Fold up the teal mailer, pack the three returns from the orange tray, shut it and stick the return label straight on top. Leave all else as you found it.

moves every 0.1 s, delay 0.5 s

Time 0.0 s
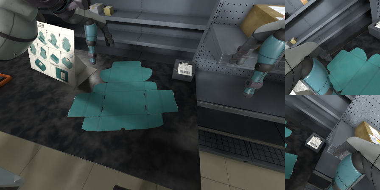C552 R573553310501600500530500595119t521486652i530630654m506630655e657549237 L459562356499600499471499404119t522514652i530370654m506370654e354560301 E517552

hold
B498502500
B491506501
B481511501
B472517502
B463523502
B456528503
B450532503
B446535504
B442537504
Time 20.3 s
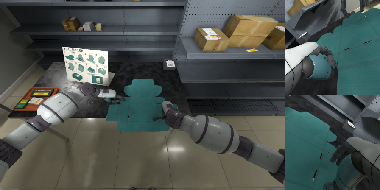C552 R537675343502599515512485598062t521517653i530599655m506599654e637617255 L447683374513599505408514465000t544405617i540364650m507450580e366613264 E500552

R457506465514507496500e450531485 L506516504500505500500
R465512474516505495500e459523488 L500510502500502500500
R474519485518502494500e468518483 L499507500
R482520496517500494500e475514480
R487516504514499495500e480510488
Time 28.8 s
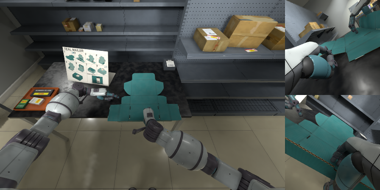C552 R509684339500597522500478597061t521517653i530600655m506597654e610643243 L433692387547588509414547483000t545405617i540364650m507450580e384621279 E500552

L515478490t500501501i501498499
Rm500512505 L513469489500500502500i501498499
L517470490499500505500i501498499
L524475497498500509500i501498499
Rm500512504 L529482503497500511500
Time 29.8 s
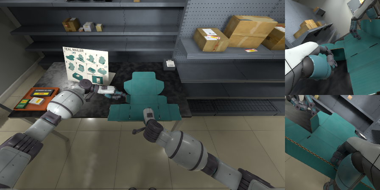C552 R509683339501597522500478597061t521517653i530599654m506598655e610643243 L453678383536593507409536482000t544404617i541365650m507450580e378619275 E500552

L513523505
Rm500513503 L505516503
Rm500514503 L501505501i500500501
L491488500500500501500i500501501
L482475498
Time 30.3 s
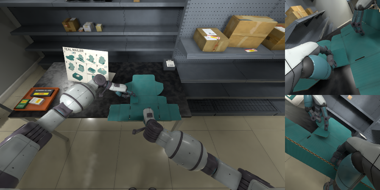C552 R509684338501597522500478597061t521517653i530599654m506599655e610643243 L467683387521598504404521481000t544404617i541362649m507450580e384617284 E500552

L472471497
L466477495i500501500e473485490
L462483496e475486489
Ri500500501 L462488498e479488490
Rm500513505 L476495500
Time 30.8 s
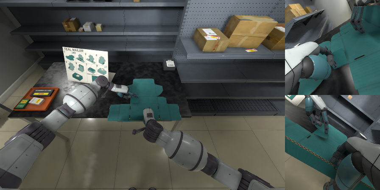C552 R509684338500597522500478597062t521517653i530599654m506599654e610643243 L467684387520598504404521481000t544404617i540362649m507450580e386619285 E500552

L491500501
hold
Ri501500500
Rm500511504
hold
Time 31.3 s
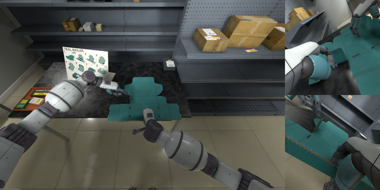C552 R509684338500597522500478597063t521517653i529599655m506601654e610643243 L449672384520598505404521481000t544404617i540364650m507450580e374611279 E500552

Rm500510504 L500503503
L500505504
hold
hold
Rm500509504
Ri499500500
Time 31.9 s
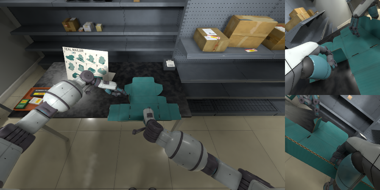C552 R509683338500597522500478597063t521517653i530599655m506601655e610643243 L449672384520598504404521481000t544404617i540364650m507450580e373611279 E500552

hold
Lt500510512i498501501m500501507
Rm500509504 Lt495540532i495503502m500498531
Lt488572537i492505503m499472562
Rm500508504 Lt483586522i492505503m499436562
Lt484562505i495504502m499426537
Lt489538495
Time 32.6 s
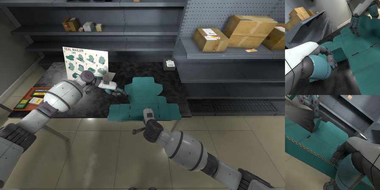C552 R509683338500597522500478597063t521517653i530599655m506600655e610643243 L448673384520598504404521481000t544404617i540364650m507450580e373611279 E500552

Lt494519496m499477500
hold
hold
Lm500499500
Rm500508504
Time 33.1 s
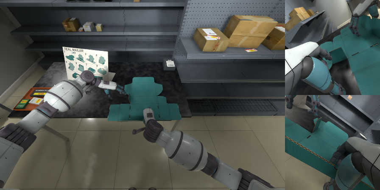C552 R509683338500597523500477597063t521517653i529599655m506600655e610643243 L448673384520598504404521481093t528495656i530369653m506393655e373611279 E500552

hold
hold
Rm499507504
hold
Rm500507503
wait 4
Ri501500500
hold
hold
Ri500500499m500506504
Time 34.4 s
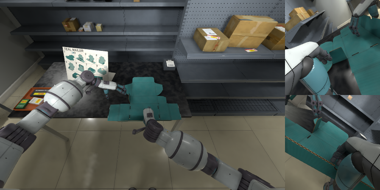C552 R509684339500597522500478597062t521517653i530599655m506600654e610643243 L448673384520598504404521481119t522514652i530370654m505370655e373611279 E500552

hold
L500502501t500495501i500501500
L495502487501501502500t500490502i500504501m500504500
Ri500500501 L488501467503502504500t500488501i500507501m500507500
L483500453504502505500t500488501i500509501m500510500
L483499450504502506500t499489500i500510500m500510500e462483459
L484501450504502506500t499490500i500509500m500511500e465480460
L485504451504502505500t500489500i500509500m500511500e468479459
L488509451504501503500t500489500i500510500m500511500e471480458
L490514450505500501500t500490500i500511500m500510500
L492516450506500500500t500491500i500510500m500510500
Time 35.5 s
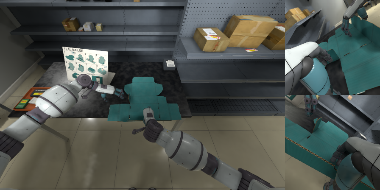C552 R509683339500597522500478597062t521517653i530599655m506599654e610643243 L444673373516598508403517484102t522500653i530379655m506377655e364609269 E500552

L493515450506500500500t500492500i500510500m500511500
L499514450506500501500t500492500i500510500m500511500
L507514450506499501500t500492500i500511500m500511500
L522513463505499500500t500492500i500507500m500506500
L536512481503500500500t500497500i500506500m500506500
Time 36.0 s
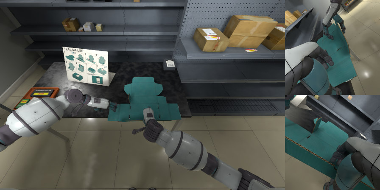C552 R509683339500597522500478597062t521517653i530599655m506600654e610643243 L437675346508598516401510487068t521484654i530395655m506395655e348598247 E500552

L537509505t500500499i500502500m500501500
L526505522t501491498i500509499m500505499
L517496536497500500500t500498500i500502500m500502500
L516488543495501499500t500494499i500505499m500503499
Rm500506503 L523483543491501498500t499503501i500498500m500499500
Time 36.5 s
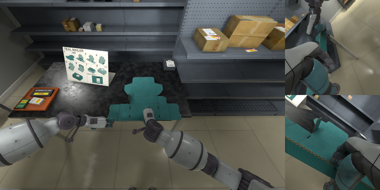C552 R509684339500597522500478597063t521517653i530599655m506600655e610643243 L441682321507596529401511487038t521470654i530412655m506412655e341592231 E500552

L532485536486501498500
L539489524482502498500m500498501
L541493513481502498500t500501500
L541500499483502498500
L541506488487501499500
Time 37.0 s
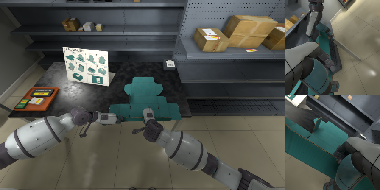C552 R509683339501597523500477597062t521517653i530599655m506600655e610643243 L454680334508597525401511488027t522465652i530419654m506417654e351605244 E500552

L530508487492501500500i500498500
Ri500500499m500505504 L513505494496500500500
L492499506502499500500
L475495514507499500500e483486493
L467495514512499501500
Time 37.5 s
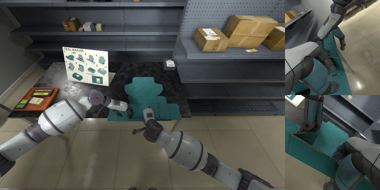C552 R509684338500597522500478597062t521517653i530599655m506600654e610643243 L471676340511599498401511488031t521468653i530417654m506415655e364615260 E500552

Ri500500501 L467499508515499502500
L479495513507500502500
L492485527495503501500
L503478539486506501500
L505476541483507502500
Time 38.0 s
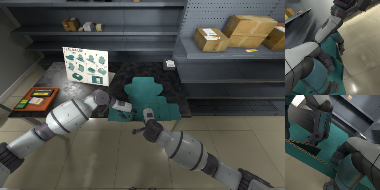C552 R509683339500597523500477597062t521517653i530599654m506599654e610643243 L475676339511599496401511487032t521468653i530415654m506415655e366616261 E500552

L505475540483506502500
L505476540483506501500i500501500
L508480541487505501500
L512487544493503501500
Rm500505503 L515493546497501501500
